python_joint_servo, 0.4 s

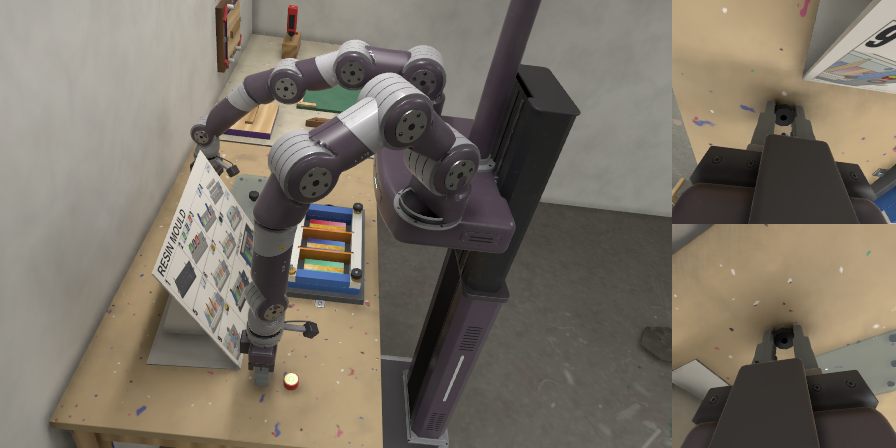R joints 3 91 9 35 0 44 11, 584 -221 15, 0 0 -100, -25 -97 0, 26. L joints 29 49 56 72 2 3 -30, 342 342 14, 1 0 -100, 1 -100 0, 25. Torso joints 870. Base. Camera 263 971 922, -3 -78 -62, -99 -4 11
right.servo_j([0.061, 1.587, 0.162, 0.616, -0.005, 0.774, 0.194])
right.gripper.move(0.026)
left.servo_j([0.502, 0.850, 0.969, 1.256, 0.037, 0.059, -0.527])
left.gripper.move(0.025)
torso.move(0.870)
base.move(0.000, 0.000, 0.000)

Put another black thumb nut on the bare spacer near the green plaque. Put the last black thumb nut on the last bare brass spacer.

right.servo_j([0.063, 1.486, 0.174, 0.756, -0.007, 0.725, 0.074])
right.gripper.move(0.017)
left.servo_j([0.517, 0.784, 0.944, 1.307, 0.012, 0.098, -0.379])
left.gripper.move(0.016)
torso.move(0.875)
